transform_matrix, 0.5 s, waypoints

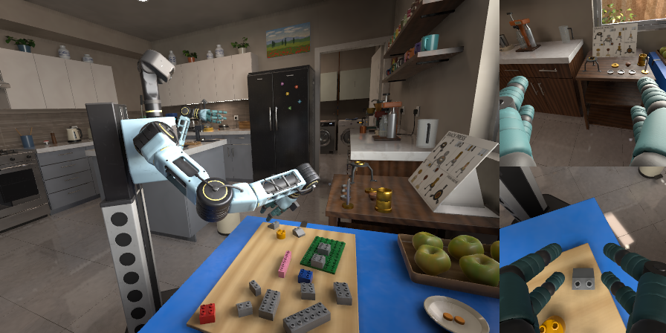R 442 -225 68, -35 58 -73, 86 52 0, 43, tips 19 -30 131, 19 30 131, -19 29 131, -19 -30 131. L 377 422 424, 91 -38 -19, -40 -90 -14, 112, tips 19 66 131, 19 -66 131, -19 -66 131, -19 66 131. Base. Camera 180 -997 439, 23 95 -23, 97 -25 -6
right matrix: -0.379 0.856 -0.351 0.442 0.626 0.517 0.584 -0.225 0.682 0.002 -0.731 0.068; gripper: 0.043; thumb: 0.019 -0.030 0.131; index: 0.019 0.030 0.131; middle: -0.019 0.029 0.131; ring: -0.019 -0.030 0.131
left matrix: 0.120 -0.404 0.907 0.377 -0.199 -0.905 -0.377 0.422 0.973 -0.135 -0.189 0.424; gripper: 0.112; thumb: 0.019 0.066 0.131; index: 0.019 -0.066 0.131; middle: -0.019 -0.066 0.131; ring: -0.019 0.066 0.131
base: 0.000 0.000 0.000

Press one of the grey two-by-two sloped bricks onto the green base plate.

right matrix: -0.378 0.857 -0.351 0.442 0.626 0.516 0.584 -0.226 0.682 0.001 -0.732 0.049; gripper: 0.034; thumb: 0.019 -0.025 0.131; index: 0.019 0.025 0.131; middle: -0.019 0.024 0.131; ring: -0.019 -0.025 0.131
left matrix: 0.119 -0.404 0.907 0.377 -0.199 -0.905 -0.377 0.422 0.973 -0.136 -0.188 0.424
base: 0.000 0.000 0.001
